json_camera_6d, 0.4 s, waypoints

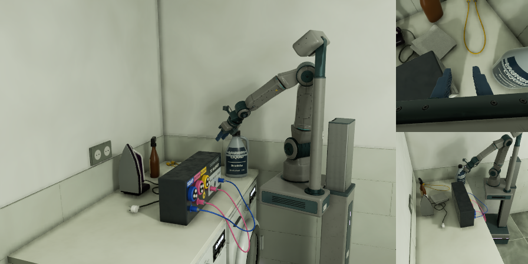R 123 32 1933, -46 65 61, 70 -16 70, 36. Base. Camera 698, -2 -98 -20
{"arm": {"position": [0.123, 0.032, 1.933], "rotation": [-0.551, -0.744, 0.378, 0.699, -0.163, 0.697], "gripper": 0.036}, "base": [0.000, 0.000, 0.000]}

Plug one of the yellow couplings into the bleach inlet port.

{"arm": {"position": [0.123, 0.032, 1.933], "rotation": [-0.550, -0.745, 0.378, 0.699, -0.163, 0.697], "gripper": 0.036}, "base": [0.006, 0.000, 0.026]}
